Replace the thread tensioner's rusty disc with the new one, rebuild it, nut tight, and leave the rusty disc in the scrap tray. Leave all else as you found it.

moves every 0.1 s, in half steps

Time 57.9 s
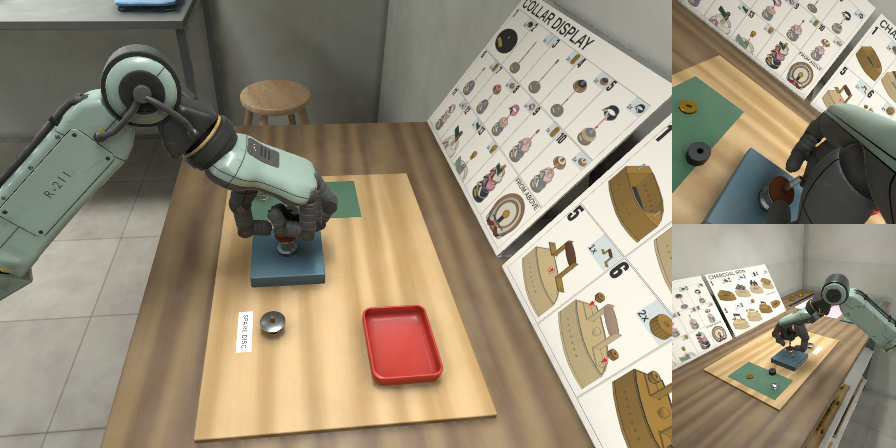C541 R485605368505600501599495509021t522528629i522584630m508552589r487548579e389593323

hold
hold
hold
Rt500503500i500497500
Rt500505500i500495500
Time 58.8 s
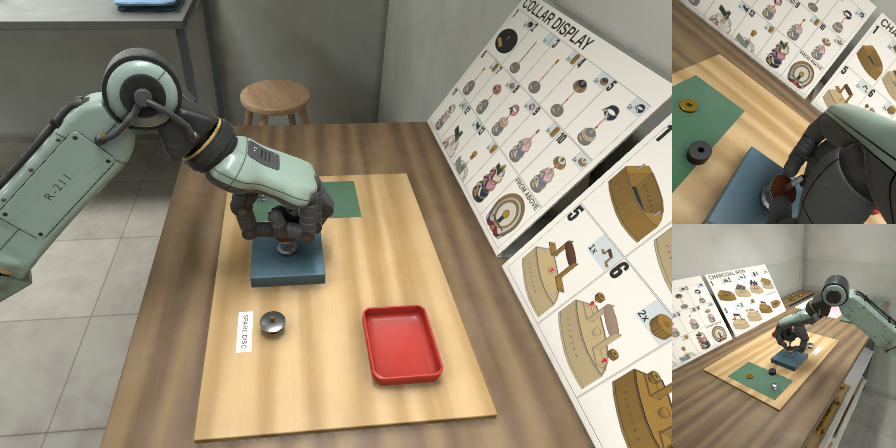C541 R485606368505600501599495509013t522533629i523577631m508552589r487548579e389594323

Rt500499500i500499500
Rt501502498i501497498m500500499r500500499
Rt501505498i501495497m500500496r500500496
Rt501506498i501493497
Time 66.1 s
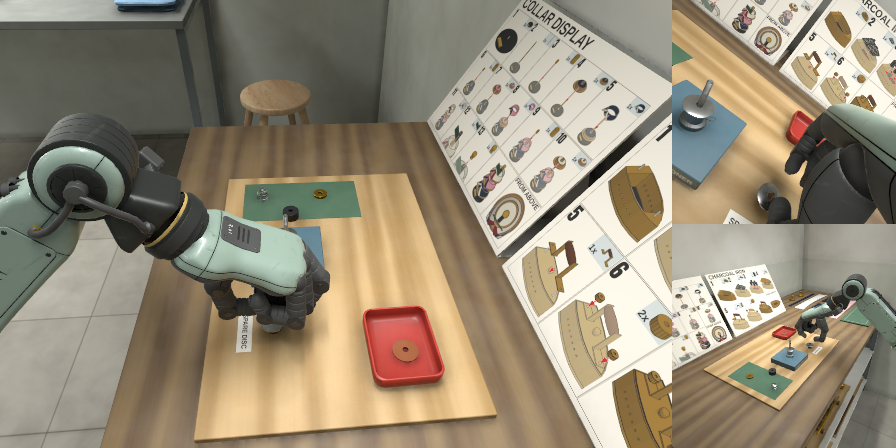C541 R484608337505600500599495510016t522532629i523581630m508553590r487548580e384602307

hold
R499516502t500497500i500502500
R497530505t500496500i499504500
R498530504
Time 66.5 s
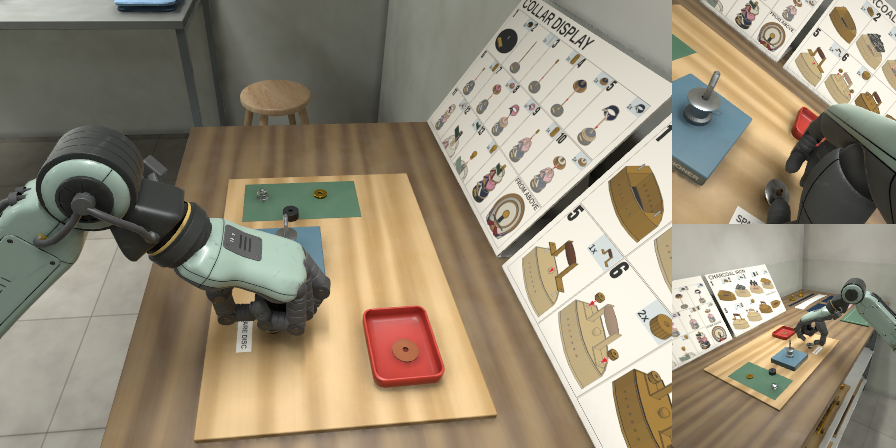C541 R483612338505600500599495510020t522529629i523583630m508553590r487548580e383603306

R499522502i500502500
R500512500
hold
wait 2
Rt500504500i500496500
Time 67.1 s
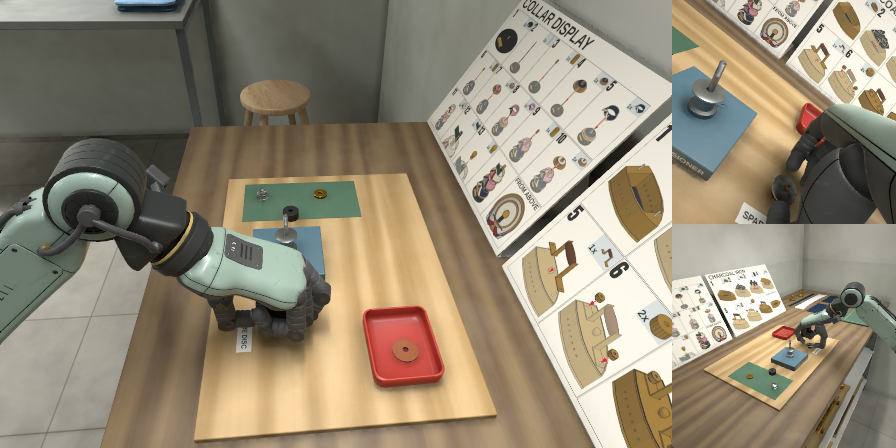C541 R483615338505600500599495509022t522528629i523585631m508553590r487548580e382604306

Rt500505500i500495500
Ri500495500
Ri501495500
Rt500501500i501495500
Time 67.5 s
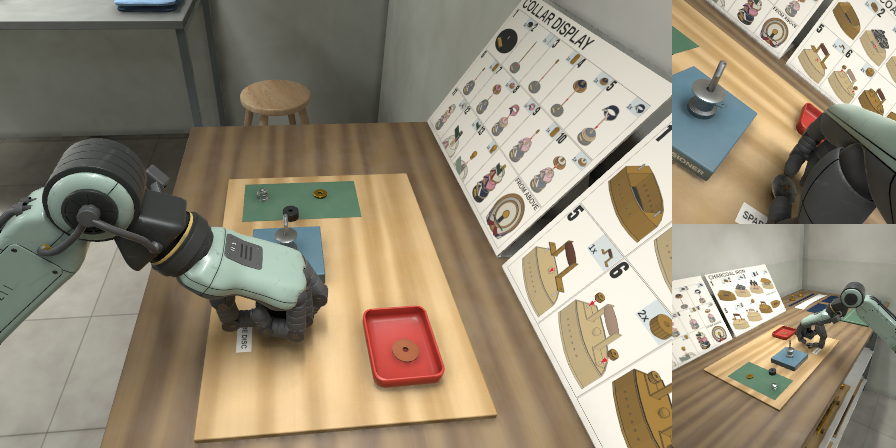C541 R483615338505600500599495509014t522533629i523579631m508553590r487548580e382604306

Rt500502500i501495500
Rt500498500i500499500
Rt501502499i500498499m500500499r500500499
Rt501503498i500497498m500500496r500500497
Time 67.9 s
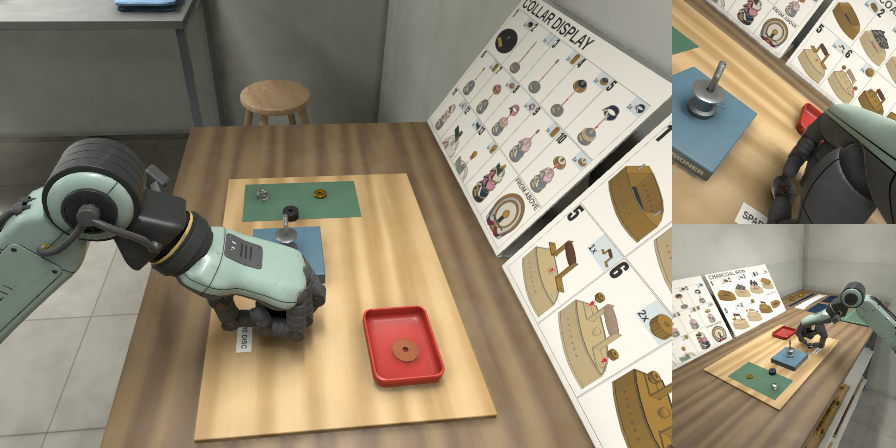C541 R483615338505600500599495509013t522532629i524577631m508553590r487548580e382604306

Rt500504498i500496498r500500496
R500494500m500500496r500500496
R500484500t500503499i501494498m500500496
R500470500t500504499m500500496r500501497
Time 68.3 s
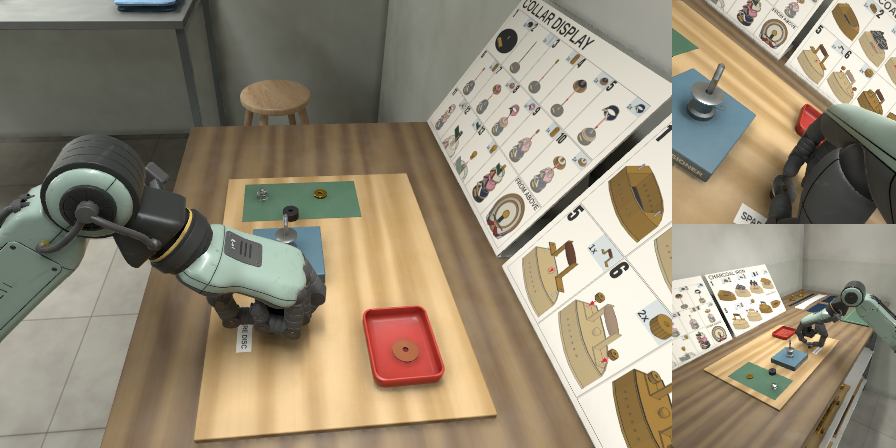C541 R483613338505600500599495509012t523534629i523577631m508553584r487549575e382604306

R501454503i501493497m500500496r500501497
R500444513t500505498i501492497m500500497r500501497
R501442527t500503499i501494498m500500497r500501497
R503446546t500502499i501495498m500501498
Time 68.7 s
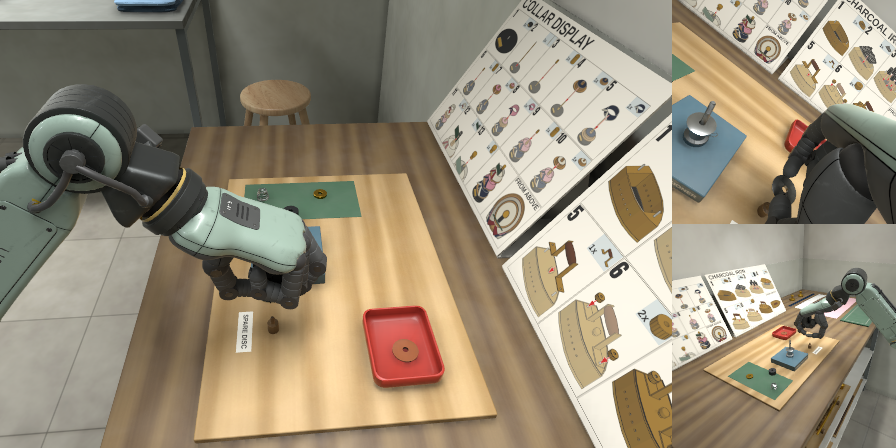C541 R483602341505600500599495509012t523534629i523577631m508553579r487550571e388599309

R505454571
R506468587
R505484593
R505494584
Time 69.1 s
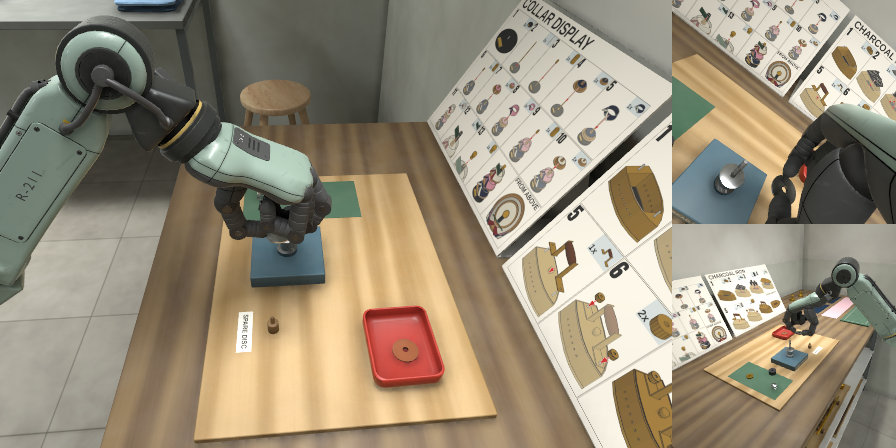C541 R485595358505600500599495509012t523534629i523577631m508554578r487550570e392592320

R504498563t499504498i501494497m500500499r500501499
R502498538i501493497
R500500515m500500498r500501498
Rt500502499i501495498
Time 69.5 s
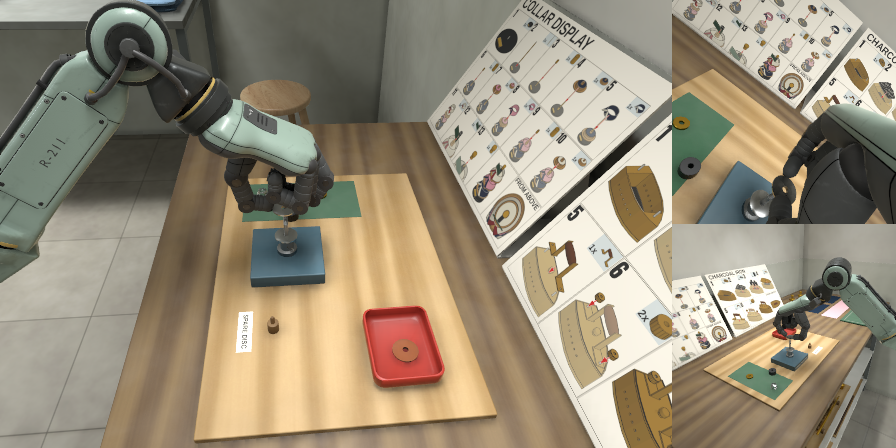C541 R485594368505600500599495509012t522534629i523577631m508554577r487551568e393589325

R500500500m500500501r499500500
Rr500499501
R500504500r500499502
R500512500
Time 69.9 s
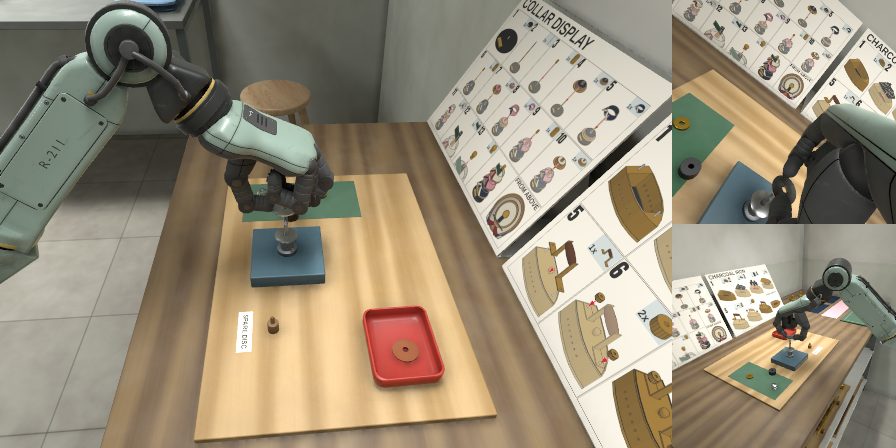C541 R485595368505600500599495509012t522534629i523577631m508554578r486551569e393589325

R502518501
R502520501
R500526500
R498534499
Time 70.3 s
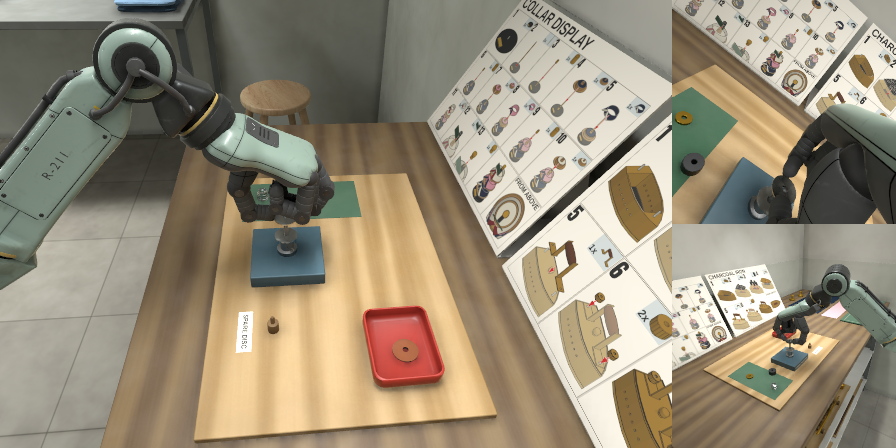C541 R485599368505600500599495509012t522534629i523577631m508554578r486551570e391591324

R498534499
R500524500
R500514500i501495497m500500501
hold
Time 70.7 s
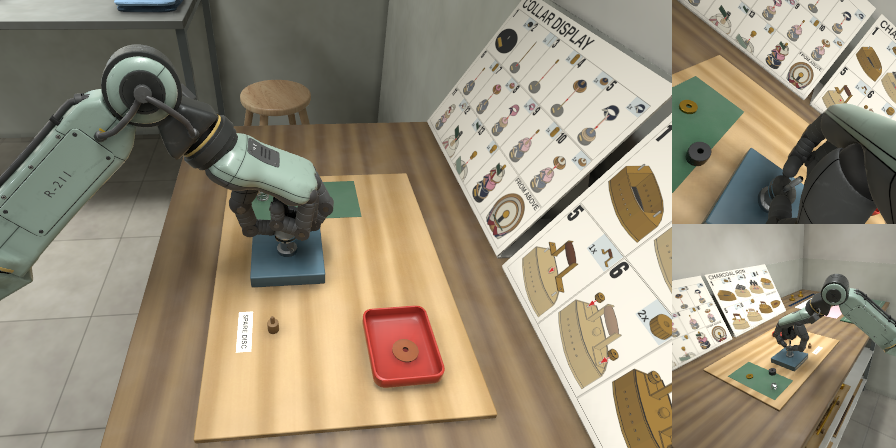C541 R485605368505600500599495509012t522534629i523577631m508554578r486551570e389593323

hold
hold
Rt500501499i500497499
Rt500501500i500500501
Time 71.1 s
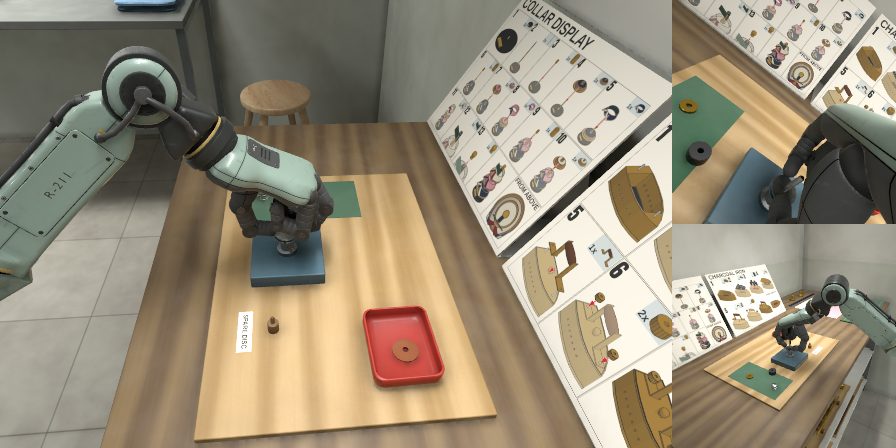C541 R485605368505600500599495509013t522534629i523577631m508554579r486551570e389593323

Rt500499500i500501500
hold
Rt500498500i500502499
Rt500496500i499505500m500499505r500499504
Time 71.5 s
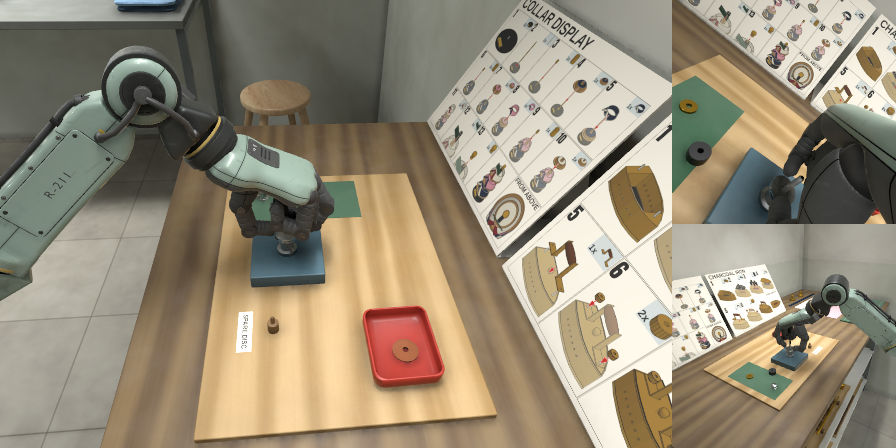C541 R485605368505600500599495509015t522532629i523579631m508554579r486551570e389593323

Rt500498500i499504500m500500507r500499506
Rm500500507r500499507
R500490500m500500505r500499505
R500472500m500499504r500499504
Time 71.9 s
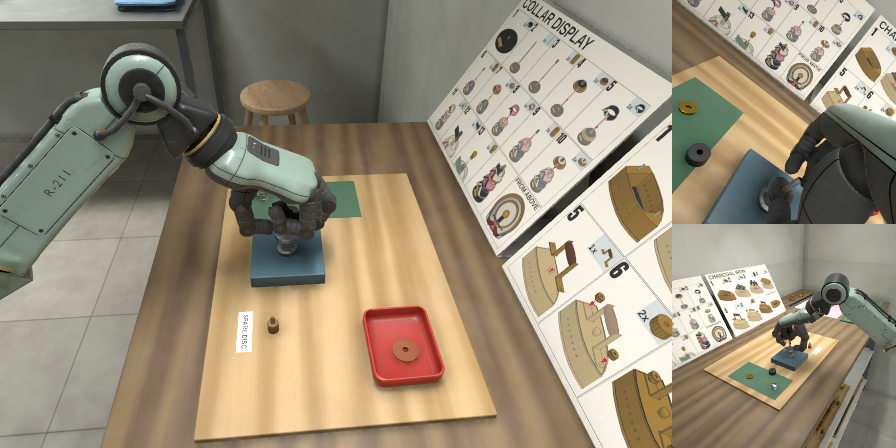C541 R485604368505600500599495509018t522530629i523582631m508553588r486549578e389593323

R500460500
R499456502
R503460512
R509468533
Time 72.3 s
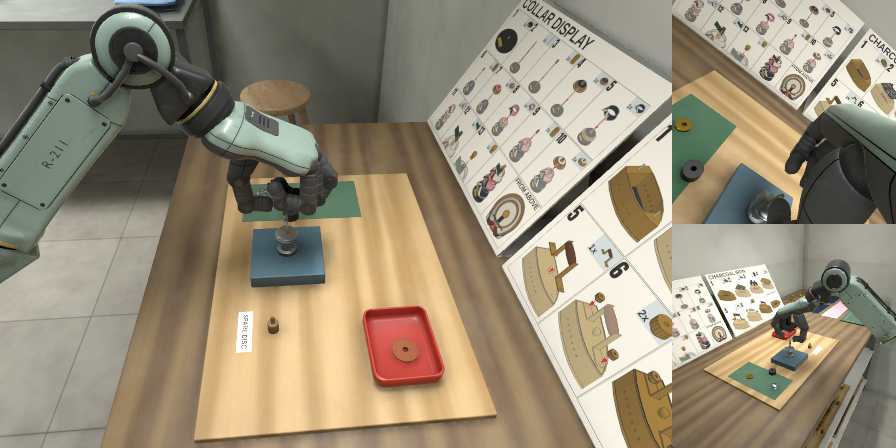C541 R486595369505600500599495509018t522530629i523582631m508552589r486548580e393589326

R517480559
R522492581
R524502591
R525510593
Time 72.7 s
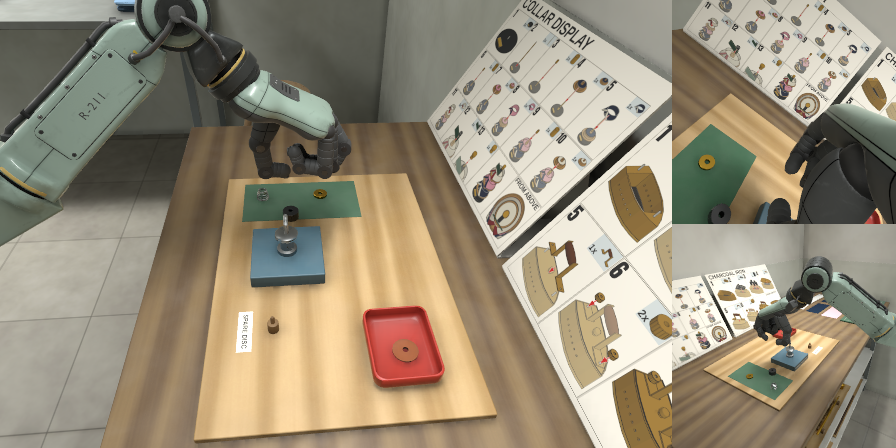C541 R491593388504600500599496509018t522530629i523582631m508552589r486548580e397579335

R524520586
R521530574
R517546563
R515560549
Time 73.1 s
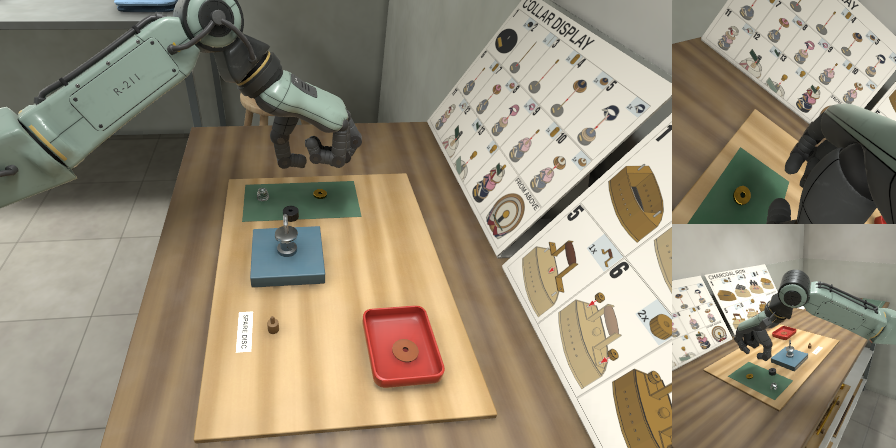C541 R495602403504600499599496509018t522530629i523582631m508552589r486548580e399569343

R509564533
R504556515
R502538505
R500518500
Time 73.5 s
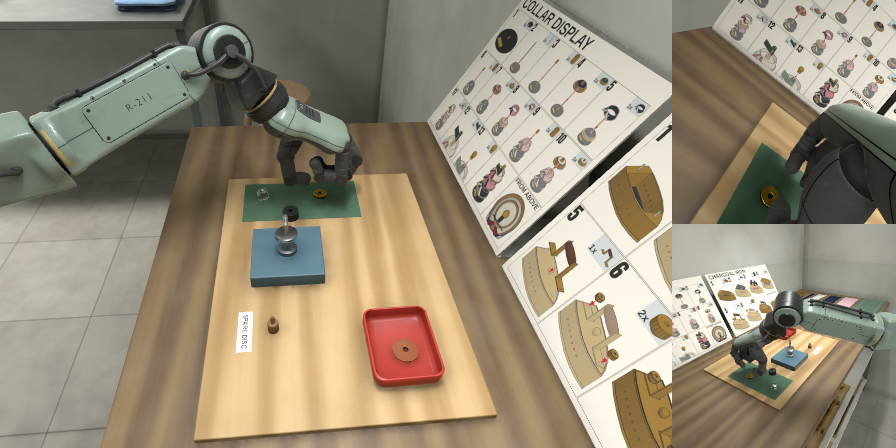C541 R496612407505600500599495509018t522530629i523582631m508552589r486548580e398568345

hold
hold
hold
R501514503
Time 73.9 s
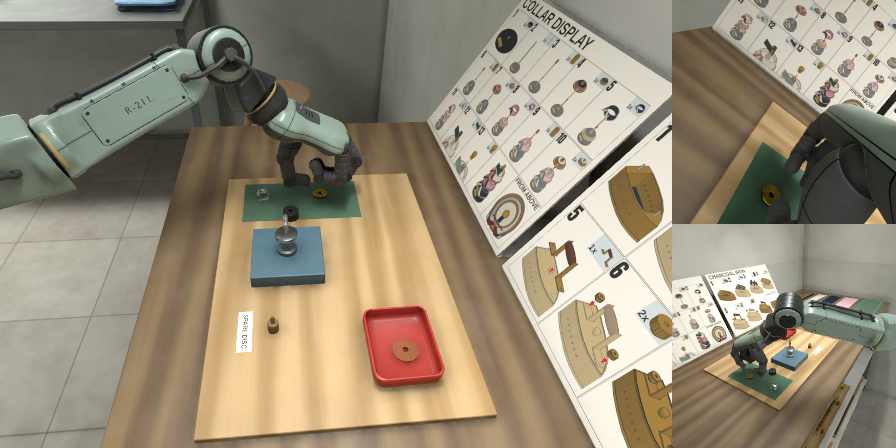C541 R496612407505600500599495509018t522530629i523582631m508552589r486548580e398568345

R502528505
R500526504
R499518502
R500510500
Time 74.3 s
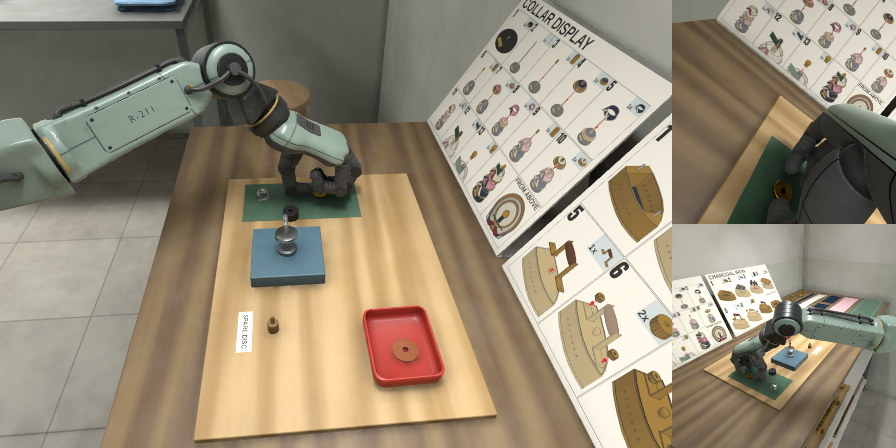C541 R496617407505600500599495509018t522530629i523582631m508552589r486548580e398568345

hold
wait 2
Rt500504500i501496500
Rt500505500i501494500
Ri501494500
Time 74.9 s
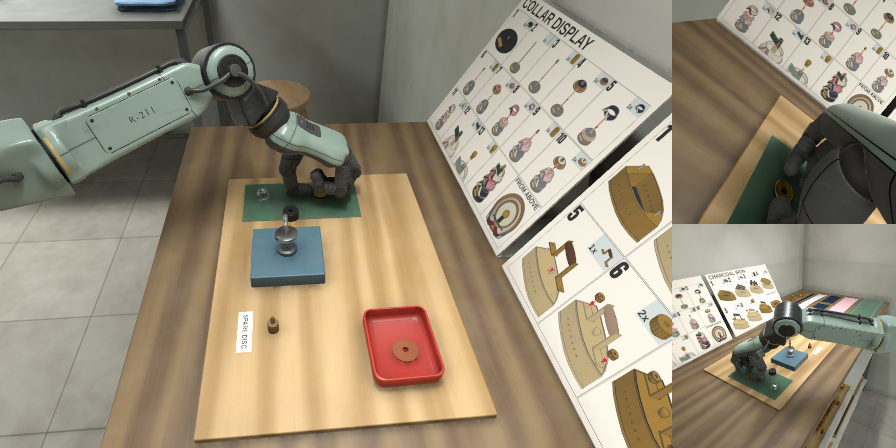C541 R496617407505600500599495509013t522533629i523579631m508552589r486548580e398568345

Ri500494500
Rt500501500i500494500
Rt500502500i501494500
Rt500503499i501494499
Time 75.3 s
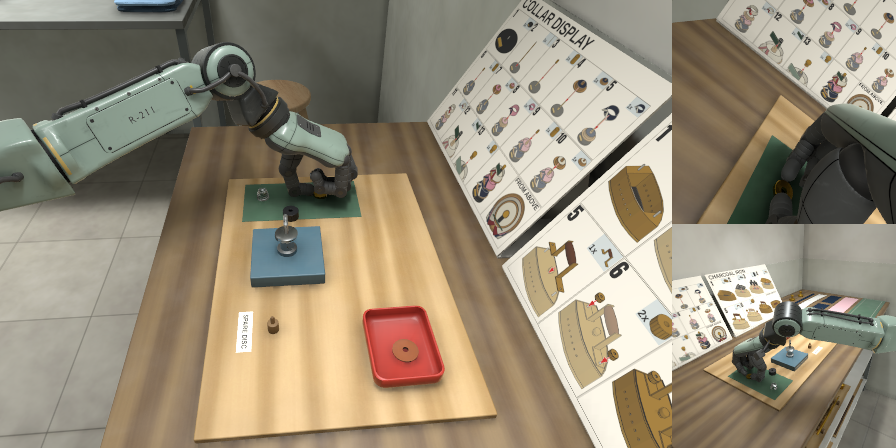C541 R496617407505600500599495509007t522536629i524572631m508552589r486548580e398568345

Rt500500499i500499499
Rt500502498i500497498m500500499r500500499
Rt501505498i501495497m500500496r500500496
Rt501506498i501494497
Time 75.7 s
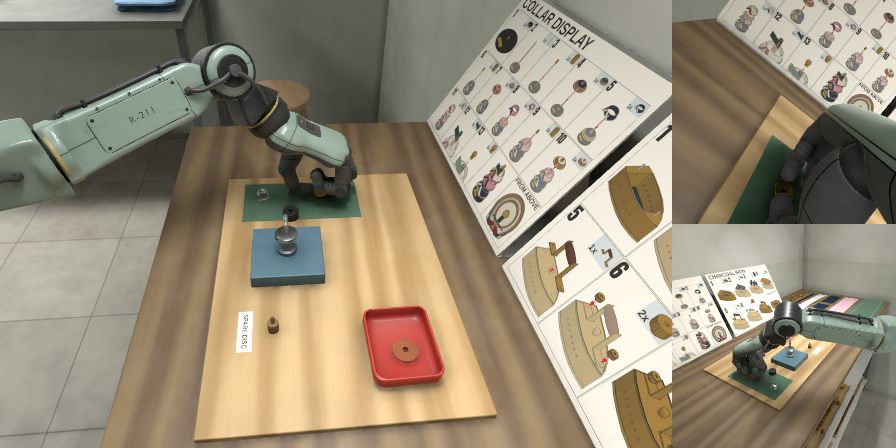C541 R496617407505600500599495509007t522536629i524571631m508552588r486548578e398568345

Rm500500496r500500496
R500496500m500500496r500500497
R500486500m500500496r500500497
R499468497m500500496r500501497
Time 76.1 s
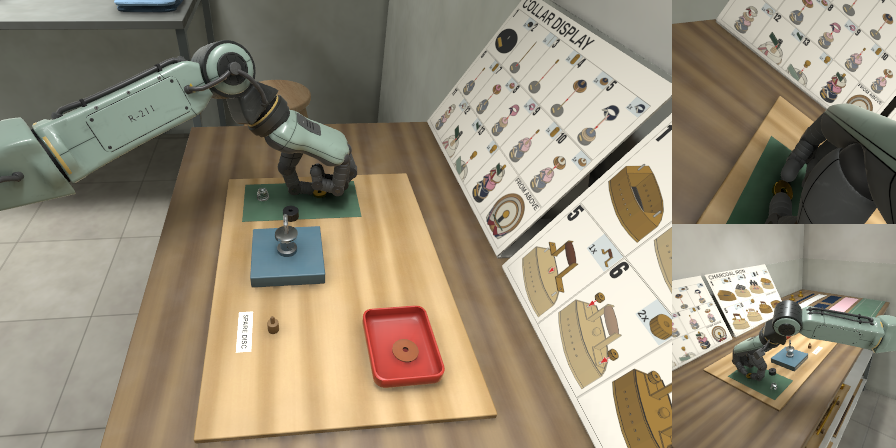C541 R496616407505600500599495509007t523536629i524571631m508552582r487548573e398568345

R498450495
R496442489m500500496r500501497
R494440480
R490444460m500501497r500501497
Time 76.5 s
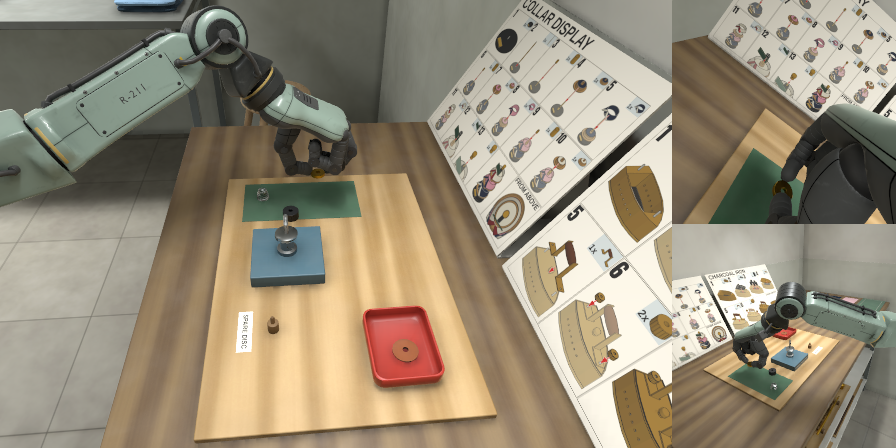C541 R495604405505600500599495509007t523536629i524571631m508552578r486550570e398569344

R486450440
R482458425
R477470412m500501499r500501499
R476484405
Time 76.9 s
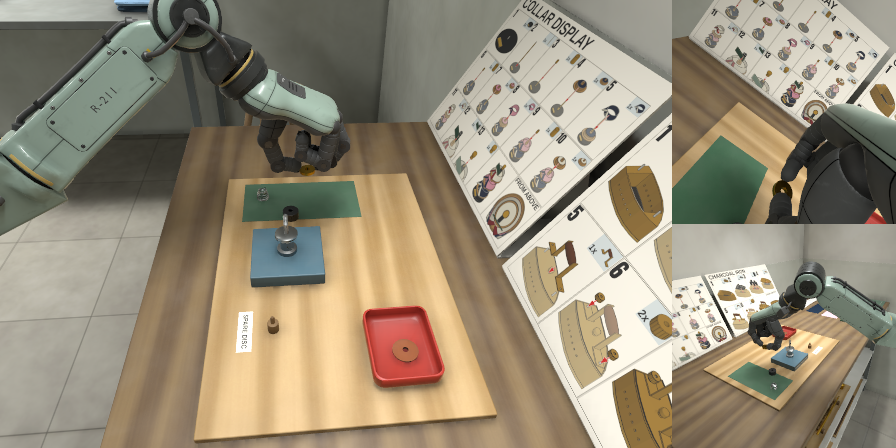C541 R492595392506600501599494509007t523536629i524571631m508553576r486551568e396578336

R474494404
R478500410
R482502430
R488502455
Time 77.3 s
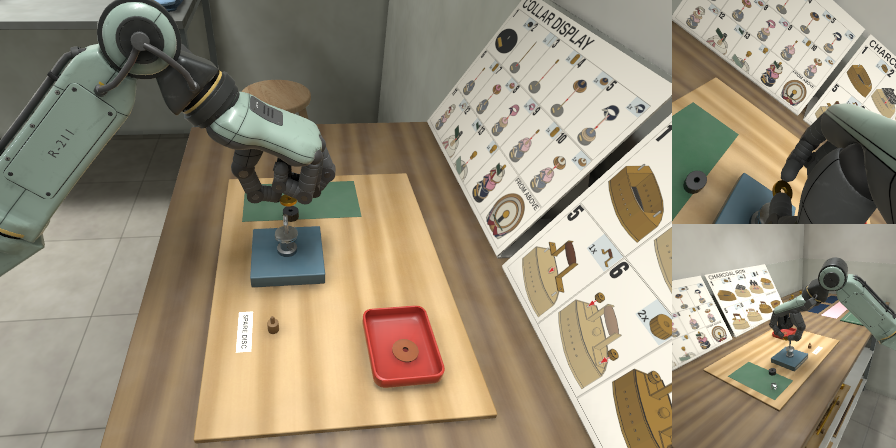C541 R486594371506600501599494509008t523536629i524571631m508554575r486551567e393588327

R494502480
R499502493
hold
hold
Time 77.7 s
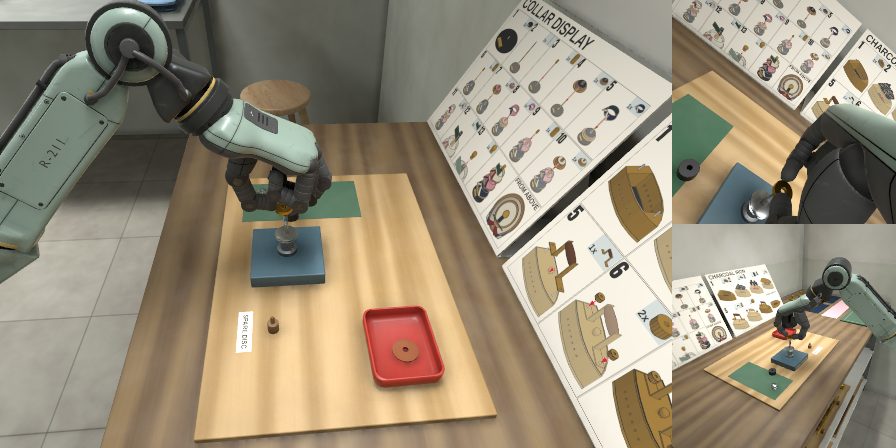C541 R486594368505600500599495509008t523536629i524571631m508554575r486551567e393589325

R502506501
R504514502
R502520501
R500522500
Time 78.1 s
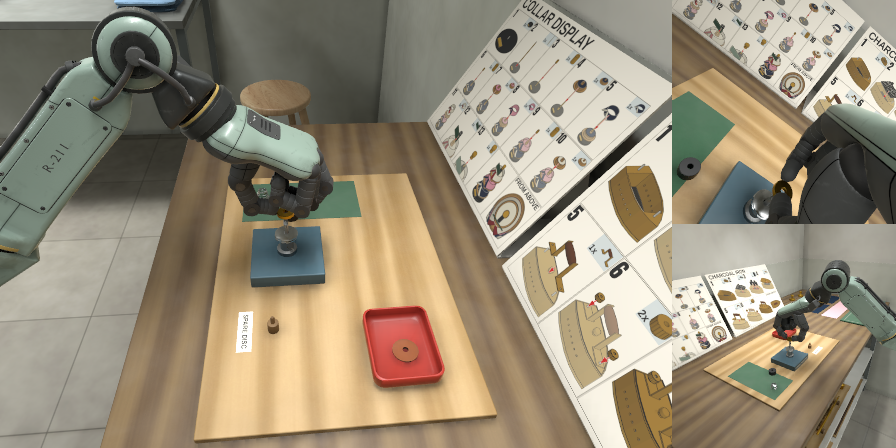C541 R486597368505600500599495509008t523536629i524571631m508554575r486551567e392590325

R500526500
R500530500
R498528499
R500518500
